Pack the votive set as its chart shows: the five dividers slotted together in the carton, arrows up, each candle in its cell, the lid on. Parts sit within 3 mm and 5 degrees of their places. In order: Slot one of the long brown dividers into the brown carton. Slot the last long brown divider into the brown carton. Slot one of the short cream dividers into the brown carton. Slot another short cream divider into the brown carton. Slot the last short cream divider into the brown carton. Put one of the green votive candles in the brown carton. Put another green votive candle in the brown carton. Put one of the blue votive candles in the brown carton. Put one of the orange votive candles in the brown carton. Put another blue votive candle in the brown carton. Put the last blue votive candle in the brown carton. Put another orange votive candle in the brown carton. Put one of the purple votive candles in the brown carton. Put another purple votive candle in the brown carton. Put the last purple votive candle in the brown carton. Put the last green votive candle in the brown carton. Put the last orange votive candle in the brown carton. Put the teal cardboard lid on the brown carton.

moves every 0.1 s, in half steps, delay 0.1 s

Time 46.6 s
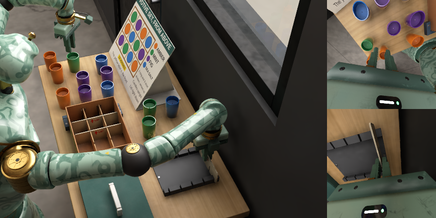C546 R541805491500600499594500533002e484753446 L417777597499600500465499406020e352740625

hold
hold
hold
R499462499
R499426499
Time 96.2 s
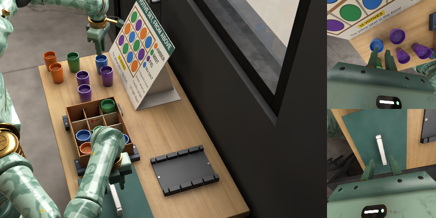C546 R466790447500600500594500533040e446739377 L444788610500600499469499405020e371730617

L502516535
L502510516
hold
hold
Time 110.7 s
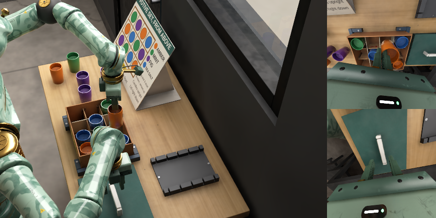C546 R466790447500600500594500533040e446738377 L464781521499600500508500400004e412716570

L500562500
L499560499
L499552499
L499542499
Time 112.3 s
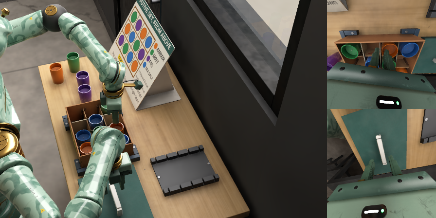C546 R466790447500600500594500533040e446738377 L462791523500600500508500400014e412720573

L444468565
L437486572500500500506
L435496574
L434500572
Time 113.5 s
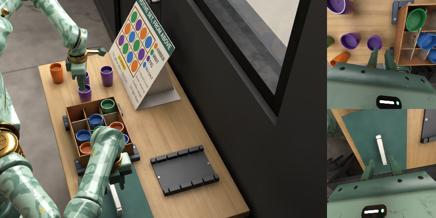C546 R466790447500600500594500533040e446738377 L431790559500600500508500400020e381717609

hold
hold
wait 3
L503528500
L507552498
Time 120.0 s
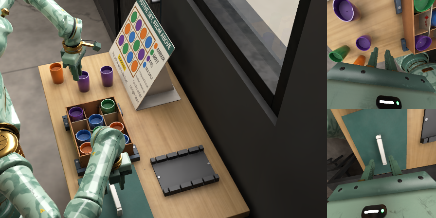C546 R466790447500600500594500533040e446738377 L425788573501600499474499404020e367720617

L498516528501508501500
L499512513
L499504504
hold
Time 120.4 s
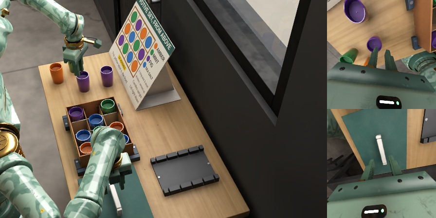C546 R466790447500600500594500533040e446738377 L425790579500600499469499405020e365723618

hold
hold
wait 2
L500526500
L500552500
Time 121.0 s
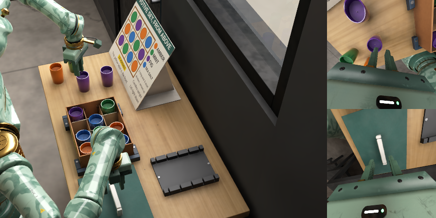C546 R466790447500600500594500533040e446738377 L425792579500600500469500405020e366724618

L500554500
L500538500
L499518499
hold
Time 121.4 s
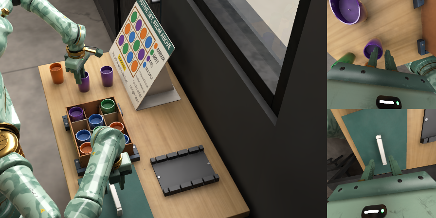C546 R466790447500600500594500533040e446738377 L425801579500600500469499405020e367729619

hold
L500498500501500499480
hold
hold
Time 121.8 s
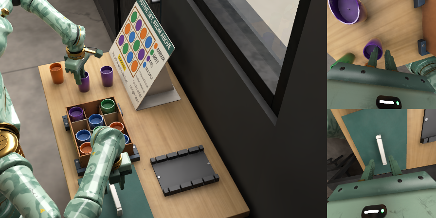C546 R466790447500600500594500533040e446738377 L425801579501600500469500405020e367729619

hold
hold
hold
hold
hold
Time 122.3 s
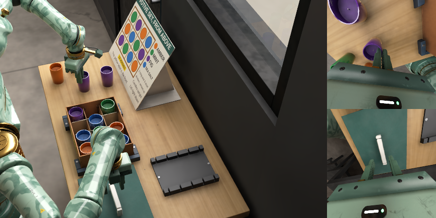C546 R466790447500600500594500533040e446738377 L425801579500600500469500405004e367729619

hold
hold
L499466501
L497432500
L499408499
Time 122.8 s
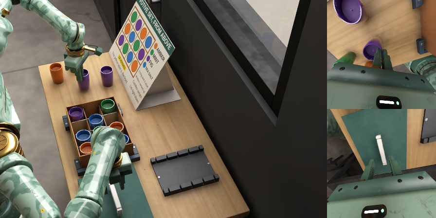C546 R466790448500600500594500533040e446738377 L425792579501600500469500405004e365725619

L500402494
L515412473500502500500
L528432447500504500500
L542460427501504501500
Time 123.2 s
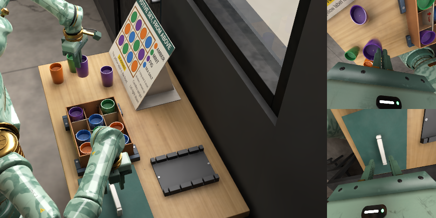C546 R466790447500600500594500533040e446738377 L429775571500600500467500405004e369714614

L549482417500506500500
L550494412500506500500
L549498411499506499500
L549498411499506499500
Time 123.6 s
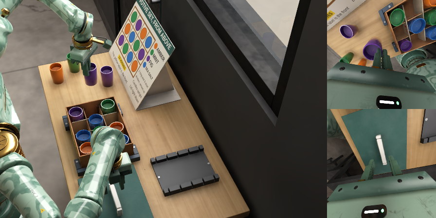C546 R466790448500600500594500533040e446738377 L439774555500600500464500407004e386710603

L550498412499506499500
L551498411500506500500
L550498412500506500500
L545502418499506499500
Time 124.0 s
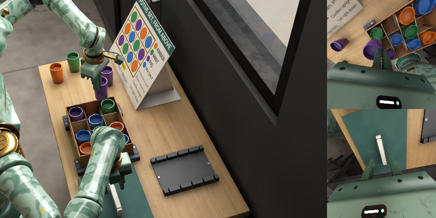C546 R466790447500600500594500533040e446738377 L452774533499600500459499409004e401710587

L539506430
L527514451500502497500
L516518471500502497500
hold
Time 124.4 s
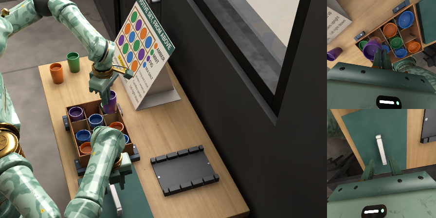C546 R466790447500600500594500533040e446738377 L457777524499600500457500410004e408712577

L501502499
hold
hold
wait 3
L500518503
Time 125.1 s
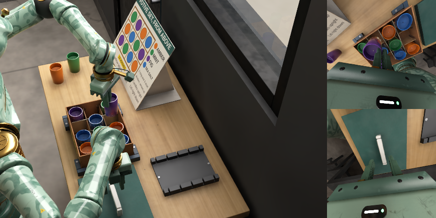C546 R466790447500600500594500533040e446738377 L457778524500600500457500410004e408713576

L500538503
L500554503
L500562500
L499560499
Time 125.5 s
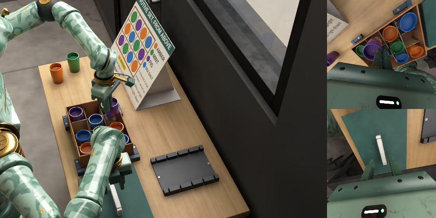C546 R466790447500600500594500533040e446738377 L458787525500600500457500410004e410720577

L500554500
L500542500
L499532499
L499518499
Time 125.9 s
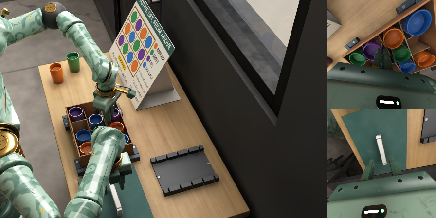C546 R466790447500600500594500533040e446738377 L458798524500600500457499410004e411726577

L499508501500500500510
hold
hold
hold
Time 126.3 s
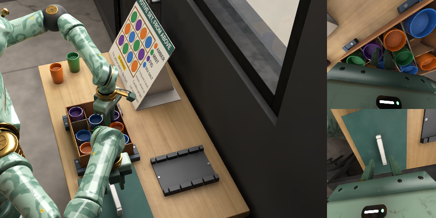C546 R466790447500600500594500533040e446738377 L458801525500600499457499410014e411727578

L499498499
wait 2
L499462504
L498430514e485452510
L494432550e473452532
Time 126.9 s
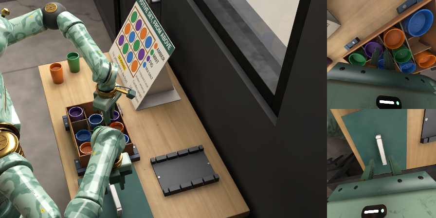C546 R466790447500600500594500533040e446738377 L457791527500600499457500410014e410722579

L492454584500500500506
L491476602
L491490608
L490498609
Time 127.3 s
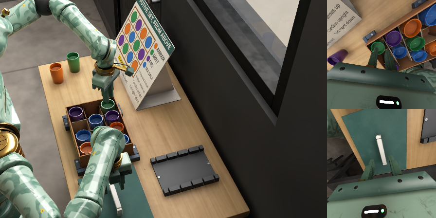C546 R466790447500600500594500533040e446738377 L456787546500600499457499410020e401719592

L491500611
L491500611
L491498608
L491498608501500499500
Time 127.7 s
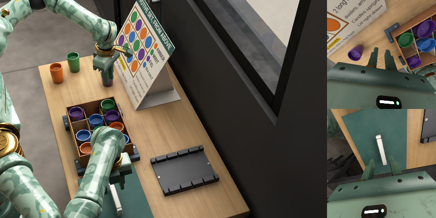C546 R466790447500600500594500533040e446738377 L454787570500600499457499410020e390722604

L491500608
L491504602
L494506591
L495512564
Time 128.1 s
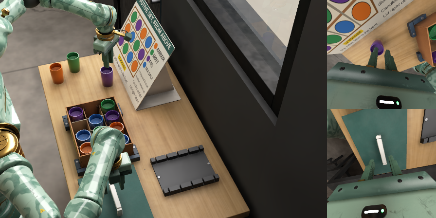C546 R466790447500600500594500533040e446738377 L452788593500600499457499410020e382726611

L497518538
L498512517
hold
hold
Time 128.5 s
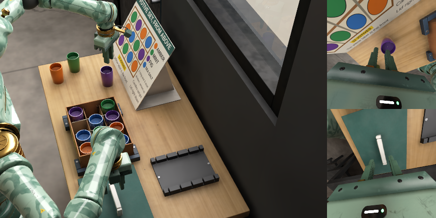C546 R466790447500600500594500533040e446738377 L452790598500600500457500410020e381728612

hold
L500500500
hold
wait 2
L501526499
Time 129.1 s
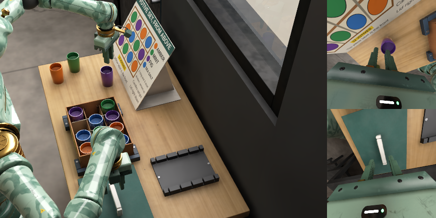C546 R466790447500600500594500533040e446738377 L452790598500600500457500410020e381728612

L501552499
L500554500
L500540500
L499520499
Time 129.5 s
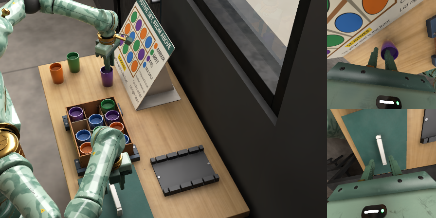C546 R466790447500600500594500533040e446738377 L452802598500600500457500410020e382734612

L499506499
hold
L500498500500500500480
hold
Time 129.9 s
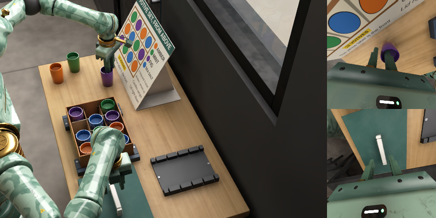C546 R466790447500600500594500533040e446738377 L452802597500600500457500410011e382734612

hold
hold
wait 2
L497462500
L497424500e493454499
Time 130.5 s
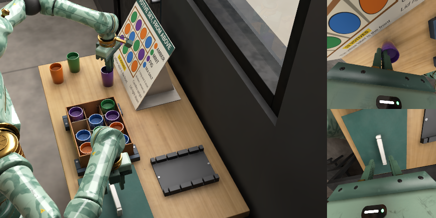C546 R466790448500600500594500533040e446738377 L452799598500600500457500410004e382733612

L497398497e494442494
L498394490e496442490
L502414458
L502440422
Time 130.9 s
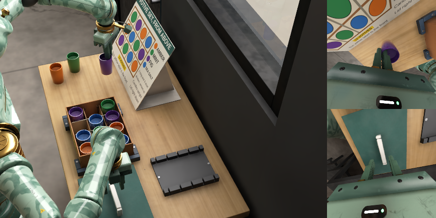C546 R466790448500600500594500533040e446738377 L452779594501600500457500410004e381721610

L503468401
L503486392
L506496390
L504498391
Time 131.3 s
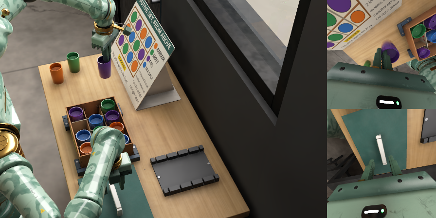C546 R466790447500600500594500533040e446738377 L453775574500600500457501410004e388715603

L506498390
L504498391
L504498391
L504496391
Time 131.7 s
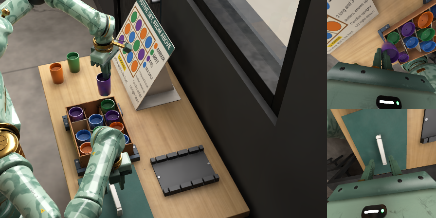C546 R466790447500600500594500533040e446738377 L455775550500600500457500410004e398712592

L504496391
L504498391
L504498391499500501500
L504498391
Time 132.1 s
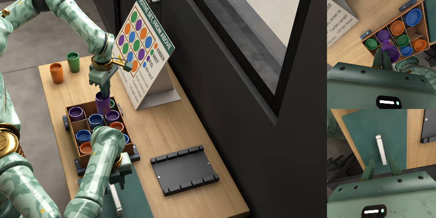C546 R466790447500600500594500533040e446738377 L456775523500600500457500410004e407710576

L506502398
L505506408
L503512436e516504446
L502516463
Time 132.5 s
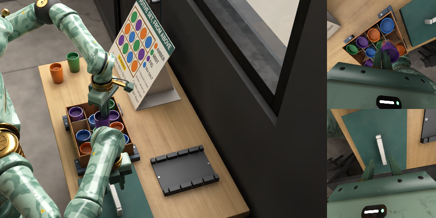C546 R466790447500600500594500533040e446739377 L457776505499600500457500410004e412710560

L501510484
hold
L499498501
hold
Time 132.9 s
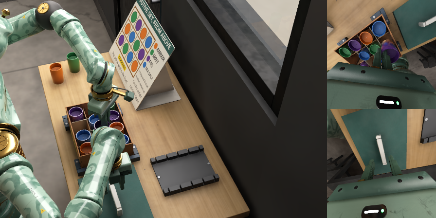C546 R466790447500600500594500533040e446739377 L458778502500600499457499410004e413711558

hold
hold
hold
L500518500
L501538499
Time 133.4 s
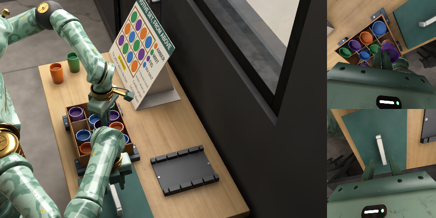C546 R466790447500600500594500533040e446739377 L458779502500600500457500410004e413712558

L501554499
L500562500
L497560500
L499552499
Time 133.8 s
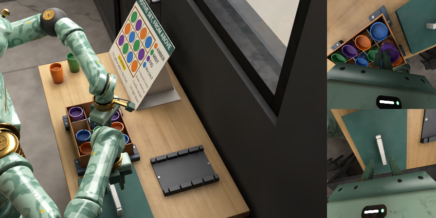C546 R466790447500600500594500533040e446739377 L458793502500600500457499410004e416720559

L499542499
L500534500
L500518500
L497506500500500500510
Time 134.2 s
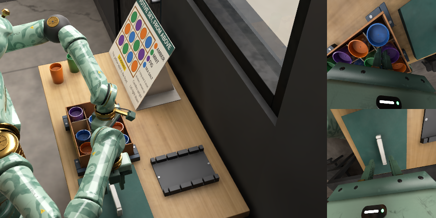C546 R466790447500600500594500533040e446739377 L458800502500600499457499410004e417725558

L497500500
hold
hold
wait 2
L497466503
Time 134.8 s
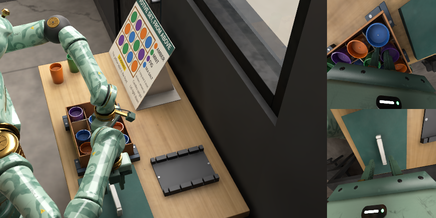C546 R466790447500600500594500533040e446739377 L458800502500600500457499410014e417725558

L495434511
L484432540
L474450571500500500506
L468474589e464468582
